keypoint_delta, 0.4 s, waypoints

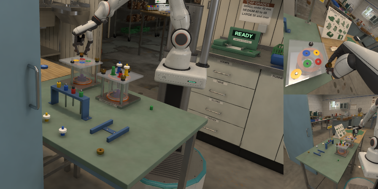R -316 436 1675, 0 100 1, -97 0 -23, 10, tips 18 44 176, 23 88 179, 9 63 99, -14 59 88, -31 57 80. Base. Camera 611, 4 37 93, 99 -11 0

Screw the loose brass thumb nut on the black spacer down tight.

R500499499507500503494501501t503496500i499505500m500500499r500500500l501500500 B501500500
